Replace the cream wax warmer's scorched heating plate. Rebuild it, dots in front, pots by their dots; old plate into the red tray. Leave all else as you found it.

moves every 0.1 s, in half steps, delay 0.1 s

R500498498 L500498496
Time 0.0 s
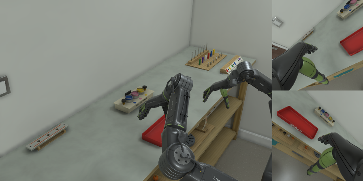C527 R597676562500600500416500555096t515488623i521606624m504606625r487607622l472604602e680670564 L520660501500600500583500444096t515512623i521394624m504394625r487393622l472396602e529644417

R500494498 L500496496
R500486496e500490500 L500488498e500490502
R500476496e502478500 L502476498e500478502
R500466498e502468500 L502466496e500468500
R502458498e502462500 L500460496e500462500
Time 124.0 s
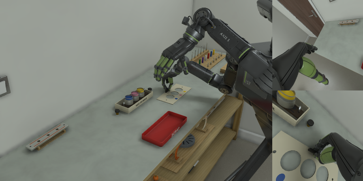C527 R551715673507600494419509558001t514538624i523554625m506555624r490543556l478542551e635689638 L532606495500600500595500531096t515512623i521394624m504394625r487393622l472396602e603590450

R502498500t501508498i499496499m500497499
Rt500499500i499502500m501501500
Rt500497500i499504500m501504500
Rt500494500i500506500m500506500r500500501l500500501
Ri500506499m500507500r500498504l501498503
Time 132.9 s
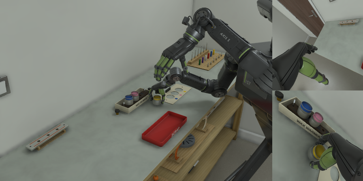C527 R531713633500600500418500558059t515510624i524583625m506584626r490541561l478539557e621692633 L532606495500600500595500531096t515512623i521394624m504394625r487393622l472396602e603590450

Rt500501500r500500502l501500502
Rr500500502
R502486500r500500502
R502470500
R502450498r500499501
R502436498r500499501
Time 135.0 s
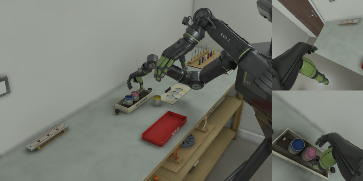C527 R497697638500600500418500557058t515510624i524583625m506584626r490540566l479539560e587679634 L532606494500600500595500531096t515512623i521394624m504394625r487393622l472396602e603590450

hold
hold
R504510498
R504522498
R502530500
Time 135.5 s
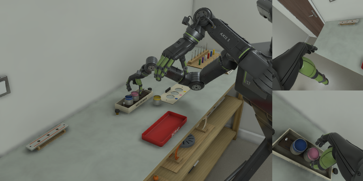C527 R497700637500600500418500557058t515510624i524583625m506584626r490540566l479539560e588680633 L532606495500600500595500531096t515512623i521394624m504394625r487393622l472396602e603590450

R502530500
R502526498
R502516498
R504506500
R504500500
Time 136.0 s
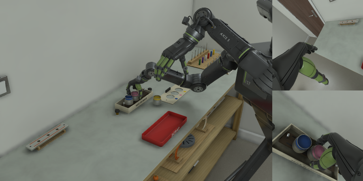C527 R496708637500600500418500557058t515510624i524583625m506584626r490540566l479539560e590682631 L532606495500600500595500531096t515512623i521394624m504394625r487393622l472396602e603590450

hold
Rt500505500i500495500m500495500
hold
Rt500505500i500495500m500495500
Rt500504500i500495500m500494500
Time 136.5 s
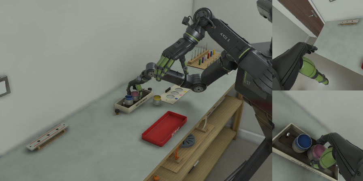C527 R497708637500600500418500557050t515514624i524579625m506579626r490540566l479539560e590683631 L532606495500600500595500531096t515512623i521394624m504394625r487393622l472396602e603590450

Rt500504500i500495500
Rt500502500i500499500m500499500
Rt501510499i500497500m500497499r500500498l500500498
Rt501517498i499494499m500494498r500500497l500500497
Rt501518497i499492499m500492498l501500497
Rt501518496i499490498m500490497r500500497l501500497
Rr500500497
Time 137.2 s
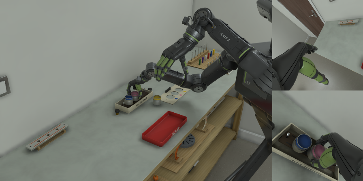C527 R497708637500600500418500557045t515517625i524577626m506577626r490540563l479539557e590683631 L532606495500600500595500531096t515512623i521394624m504394625r487393622l472396602e603590450

Ri499490498l500500498
Rt501518497r500500497l500500498
R502494498
R502482498t501519497i499491499r500501497l500501498
R502470498
R506462496
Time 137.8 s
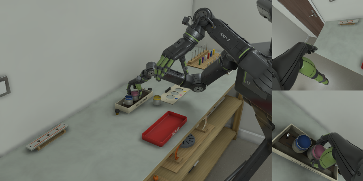C527 R497706637500600500418500557045t515516624i524576625m506576625r491540558l479540553e590682632 L532606495500600500595500531096t515512623i521394624m504394625r487393622l472396602e603590450

R512462492r499501499l500501498
R524470485
R541480473
R557490460r500501499l500501499
R569494452
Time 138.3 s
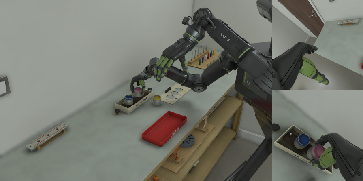C527 R503699632500600500418500557045t515516624i524577625m506576625r490541557l478541551e591683632 L532606495500600500595500531096t515512623i521394624m504394625r487393622l472396602e603590450

R571498450e540522497
R563500454e536518497
R551510463
R541522473
R524536485
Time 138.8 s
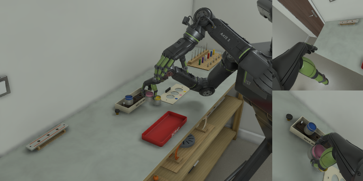C527 R519701621500600500418500557045t515516624i524576625m506576625r490542556l478542551e602689631 L532606494500600500595500531096t515512623i521394624m504394625r487393622l472396602e603590450

R510546492
R504540498
R502530498
R502518498
R502512498t501514498i499493499m500493499r500501500
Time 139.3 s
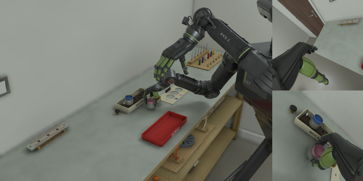C527 R521712620500600500418500558045t515516624i524576625m506576625r490542556l478542551e609692629 L532606495500600500595500531096t515512623i521394624m504394625r487393622l472396602e603590450

R502506500t500505500i500498500m500498500
Rt500499500i500501500m500501500r500499500
Rt500497500i500503500m500503500r500499500
Rt500495500i500505500m500505500
Rt500495500i500506500m500506500r500499504l500498504
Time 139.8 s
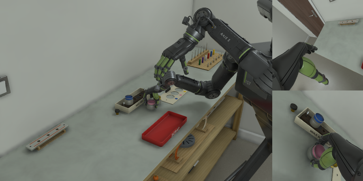C527 R521713620500600500418500558050t515514624i524579626m506579625r490542556l478542551e610692629 L532606494500600500595500531096t515512623i521394624m504394625r487393622l472396602e603590450

Ri500504500m500504500l500499503
Rt500499500r500499507l501498506
Rl501499503
Rr500500504l500500502
Rr500500502l500500502
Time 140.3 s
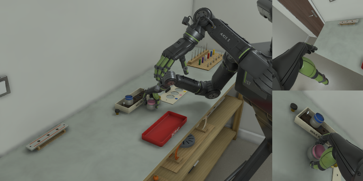C527 R521713620500600500418500558058t515510624i524583626m506583625r490540563l479539556e610692629 L532606495500600500595500531096t515512623i521394624m504394625r487393622l472396602e603590450

Rr500500502
hold
R502494498l500500502
R502478498
R502458498
R502440500
